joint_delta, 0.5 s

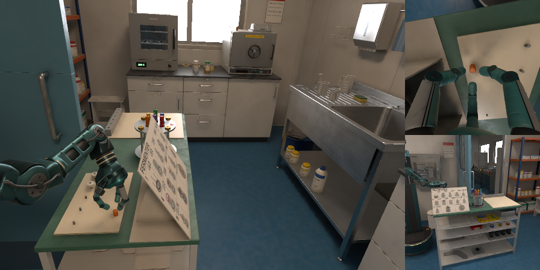R joints -64 44 52 -39 -107 -78, 359 422 59, -1 0 -100, -70 71 0, 31, tips 0 -24 153, 21 12 153, -21 12 153. Torso joints 686. Base. Camera 463 -307 655, 23 88 -43, 97 -23 5

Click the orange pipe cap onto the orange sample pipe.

R499507421511557547500t500500500i500500500m500500500 B500500500
